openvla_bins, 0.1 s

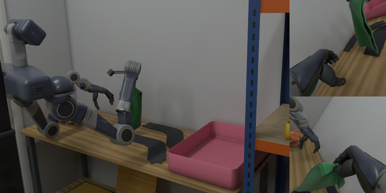R -80 -52 1784, 1 73 68, -12 -68 72, 2, tips 11 35 124, 22 52 126, 1 53 127, -13 47 122, -28 88 110. L -224 47 1955, 27 91 33, -91 35 -21, 64, tips 15 -7 125, 21 -86 125, 4 -86 126, -13 -86 122, -28 -89 109. Base. Camera 1522, -5 -96 -28

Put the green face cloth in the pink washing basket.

145 125 121 131 135 130 0 128 128 128 128 128 128 128 128 128 128 128 128 128 128 128 135 129 127 128 124 127 171 128 128 128 128 128 128 128 128 128 128 128 128 128 128 128 128 128 128
